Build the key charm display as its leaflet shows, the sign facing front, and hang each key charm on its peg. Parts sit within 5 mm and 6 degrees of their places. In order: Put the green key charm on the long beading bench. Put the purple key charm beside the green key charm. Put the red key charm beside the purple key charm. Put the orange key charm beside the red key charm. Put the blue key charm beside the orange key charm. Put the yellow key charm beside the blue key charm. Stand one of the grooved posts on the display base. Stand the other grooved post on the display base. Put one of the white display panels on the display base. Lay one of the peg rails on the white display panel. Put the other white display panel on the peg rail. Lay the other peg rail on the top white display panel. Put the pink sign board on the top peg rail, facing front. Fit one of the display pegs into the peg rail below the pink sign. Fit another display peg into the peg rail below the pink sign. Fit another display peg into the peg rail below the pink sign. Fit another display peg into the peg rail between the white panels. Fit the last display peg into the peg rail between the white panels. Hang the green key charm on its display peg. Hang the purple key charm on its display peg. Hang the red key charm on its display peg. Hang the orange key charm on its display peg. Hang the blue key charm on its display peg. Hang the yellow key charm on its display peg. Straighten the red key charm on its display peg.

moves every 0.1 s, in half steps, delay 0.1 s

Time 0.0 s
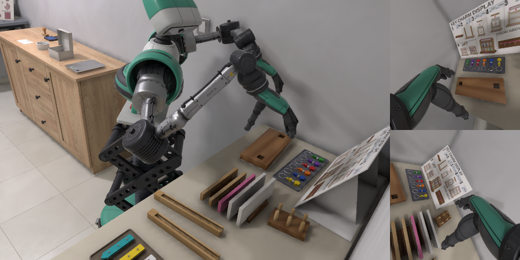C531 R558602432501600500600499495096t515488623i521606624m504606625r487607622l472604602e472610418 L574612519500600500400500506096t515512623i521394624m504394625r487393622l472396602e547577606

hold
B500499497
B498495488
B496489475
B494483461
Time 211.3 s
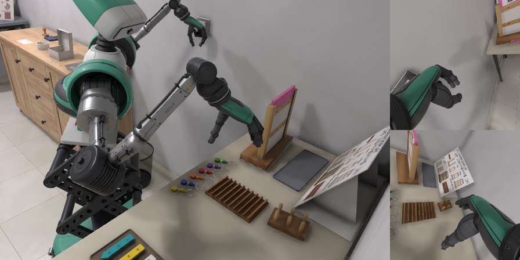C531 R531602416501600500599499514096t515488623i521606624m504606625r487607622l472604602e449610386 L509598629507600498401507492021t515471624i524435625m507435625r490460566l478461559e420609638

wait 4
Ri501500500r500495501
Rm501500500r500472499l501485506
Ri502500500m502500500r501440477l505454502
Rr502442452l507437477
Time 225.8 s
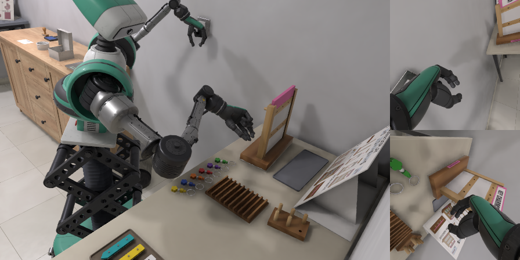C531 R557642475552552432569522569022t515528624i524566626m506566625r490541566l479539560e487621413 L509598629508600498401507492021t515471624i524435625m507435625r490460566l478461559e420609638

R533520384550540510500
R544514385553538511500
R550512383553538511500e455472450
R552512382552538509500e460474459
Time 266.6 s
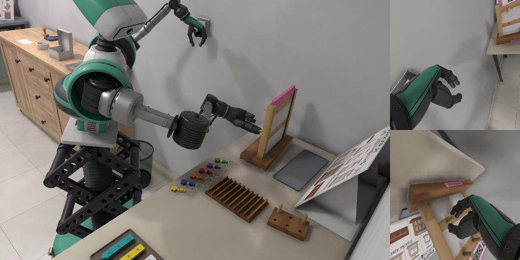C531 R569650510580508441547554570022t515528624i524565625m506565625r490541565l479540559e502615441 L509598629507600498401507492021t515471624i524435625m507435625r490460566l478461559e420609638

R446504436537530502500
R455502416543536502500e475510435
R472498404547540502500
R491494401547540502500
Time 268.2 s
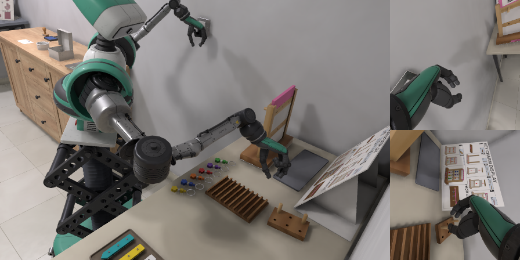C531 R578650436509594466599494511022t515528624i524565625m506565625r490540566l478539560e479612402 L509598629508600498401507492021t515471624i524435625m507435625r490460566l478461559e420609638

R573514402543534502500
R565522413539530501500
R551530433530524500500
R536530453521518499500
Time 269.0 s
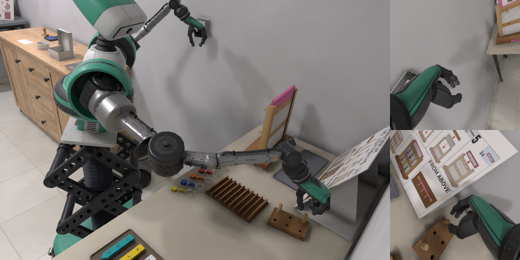C531 R596660413502600502598499480022t515528624i524565625m506565625r490540566l478539560e487614410 L509598629507600498401507492021t515471624i524435625m507435625r490460566l478461559e420609638

R501500502
hold
hold
R499506503498502501500
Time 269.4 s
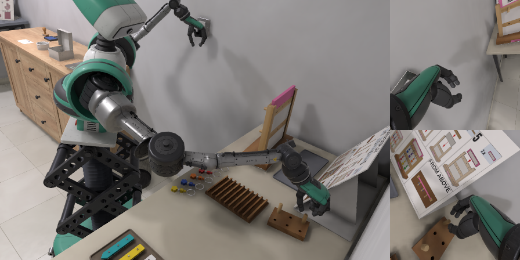C531 R597660413502600502598499480022t515528624i524565625m506565625r490540566l478539560e487614410 L509598629507600498401507492021t515471624i524435625m507435625r490460566l478461559e420609638

R499516503497502503500
R499532503497502503500
R499540503
R499536503
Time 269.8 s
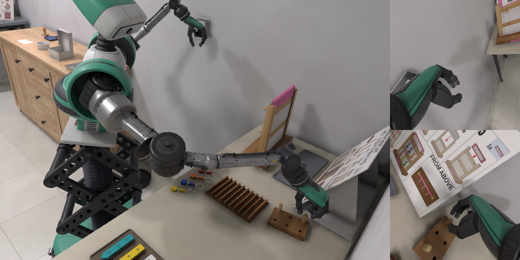C531 R596666413500600500598500478022t515528624i524565625m506565625r490540566l478539560e488615411 L509598629507600498401507492021t515471624i524435625m507435625r490460566l478461559e420609638

R500522500
hold
hold
hold
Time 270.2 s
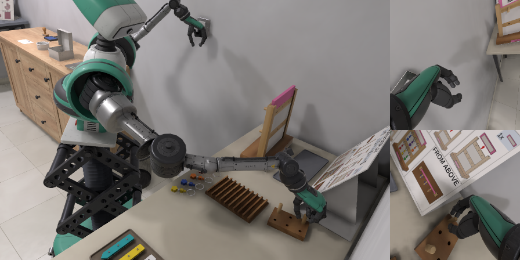C531 R596668413500600500598500478022t515528624i524565625m506565625r490540566l478539560e488616412 L509598629507600498401507492021t515471624i524435625m507435625r490460566l478461559e420609638

Rt500504500i500495500m500495500
hold
Ri500494500m500495500
Rt500503501i500494500m500495500
Ri500494500m500495500
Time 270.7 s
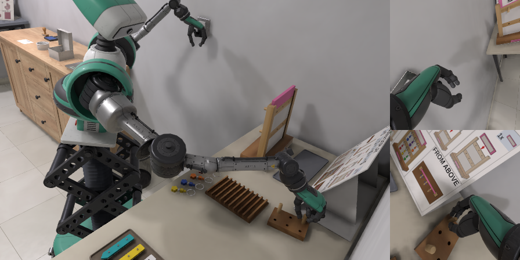C531 R596668413500600500598500478011t515532624i524559626m506559625r490540566l478539560e488616412 L509598629507600498401507492021t515471624i524435625m507435625r490460566l478461559e420609638

Rt500504500i500494500m500495500
Rt500506500i500494500m500495500
Rt500502500m500499500
Rt500507498i499497498m500497498r500500499l501500499
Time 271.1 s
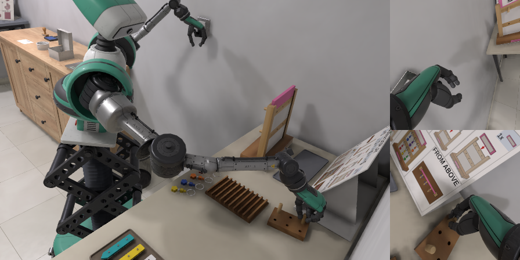C531 R596668413500600500598500478005t515534625i524553626m506555626r490540566l478539560e488616412 L509598629507600498401507492021t515471624i524435625m507435625r490460566l478461559e420609638

Rt501512495i498496497m500495496r500500497l501500497
Rt501514495i498496497m499494497
Rt501510497i499496498m499495498r500500497l501500497
Ri499495498r500500497l501501497
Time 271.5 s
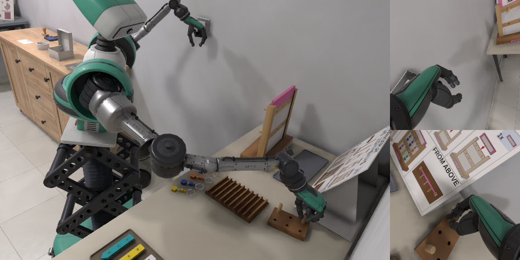C531 R596668413500600500598500478003t516537624i524554625m506555625r490540563l479539557e488616412 L509598629507600498401507492021t515471624i524435625m507435625r490460566l478461559e420609638

hold
Rt500508497r500500497l500500498
R500496500r500501497l500500498
R498488501
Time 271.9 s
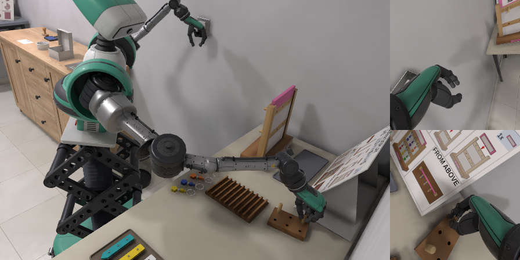C531 R596668413500600500598500478002t515537624i524554625m506555625r490540559l479539554e488616412 L509598629507600498401507492021t515471624i524435625m507435625r490460566l478461559e420609638

R498480501498500501500
R491470505496496501500r500501498l500501499
R479458514492490503500
R463442526487484507500
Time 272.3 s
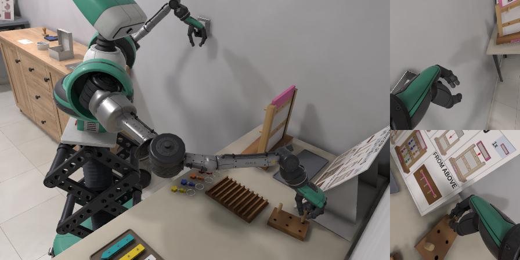C531 R594663414500600497598500481002t515536624i524554625m506555625r490541557l478540552e486615409 L509598629507600498401507492021t515471624i524435625m507435625r490460566l478461559e420609638

R448432538480476509500t500510497i498494498m500495497r500501499l500501499
R431424552474468511500t500511497i498493498m500494497
R418418561469462513500t501513496i498493497r500501499l500501499
R409414566467458514500r499501499
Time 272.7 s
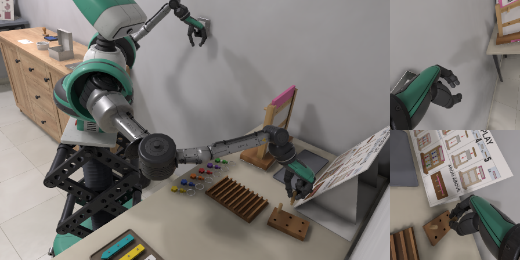C531 R581648423496598479600504501002t515537624i524553625m506554625r490542556l478541551e480610402 L509598629507600498401507492021t515471624i524435625m507435625r490460566l478461559e420609638

R408414569465456515500
R412420574465456515500e493466487
R421430583462456513500
R433444594461454510500
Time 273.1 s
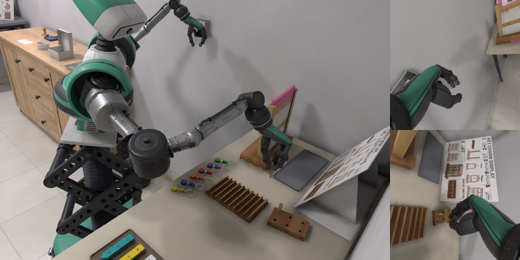C531 R564632436499589454595515528002t515537624i524554625m506554625r489543556l478542551e478604399 L509598629507600498401507492021t515471624i524435625m507435625r490460566l478461559e420609638

R447458608462452505500
R459470618462450501500
R468480626461450497500
R473486628460450495500
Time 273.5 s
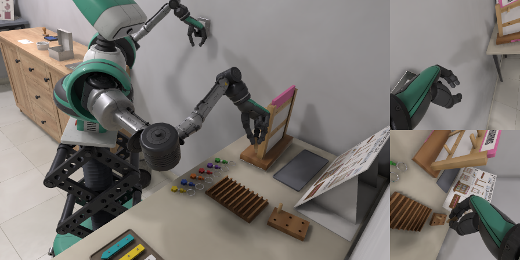C531 R555624458519573434581526553002t515537624i524554625m506554625r489543556l478542551e487604407 L509598629507600498401507492021t515471624i524435625m507435625r490460566l478461559e420609638

R476488629460450495500e560492572
R475488628460448495500e555486576
R475488626460448495500e550484580
R476490623462450494500e545486584
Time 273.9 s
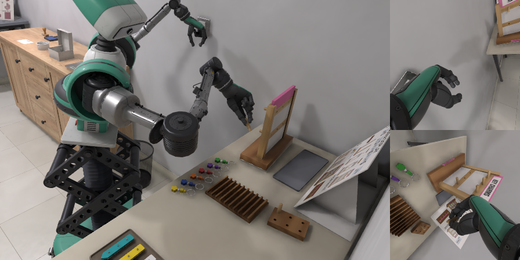C531 R551621484547552428560541568002t515537624i524554625m506554625r489543556l478542551e498602422 L509598629507600498401507492021t515471624i524435625m507435625r490460566l478461559e420609638

R481496621464452494500e539486586
R496508610465458491500e531490580
R516524598471466489500e523496577
R538548582476474485500
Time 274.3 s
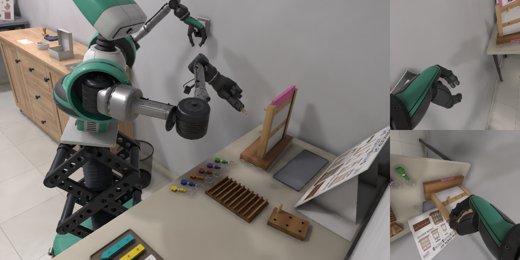C531 R550622507569531435543556571002t515537624i524554625m506554625r489543556l478542551e504600440 L509598629507600498401507492021t515471624i524435625m507435625r490460566l478461559e420609638

R560568568481482483500
R578582557484488480500
R588590550486492479500t500512496
R587586537489494481500
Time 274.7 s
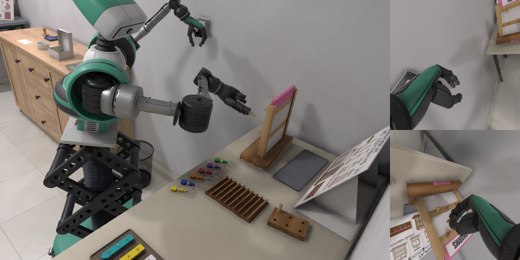C531 R565636520578513438544559567002t515537624i524554625m506554625r489543556l478542551e506605453 L509598629507600498401507492021t515471624i524435625m507435625r490460566l478461559e420609638

R583574524492496484500
R571554509495496487500e496520536
R556538495499496492500
R540520488501498496500
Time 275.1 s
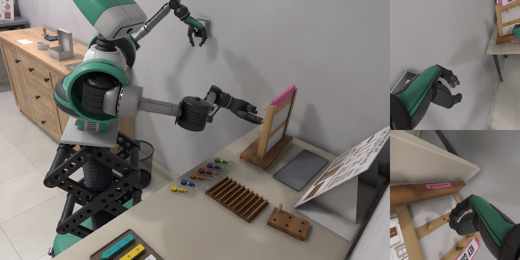C531 R579648524579502439549558565002t515537624i524554625m506555625r489543556l478542551e505610462 L509598629507600498401507492021t515471624i524435625m507435625r490460566l478461559e420609638

R525510487
R512502492
R504500494
hold
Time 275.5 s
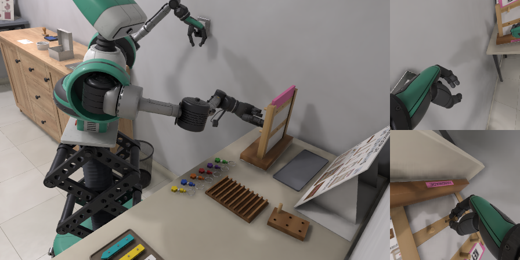C531 R583649522579502439549558566002t515537624i524554625m506555625r489543556l478542551e505610462 L509598629507600498401507492021t515471624i524435625m507435625r490460566l478461559e420609638

hold
hold
R501502497499498498500
R504504494499496498500
R506504492499496498500
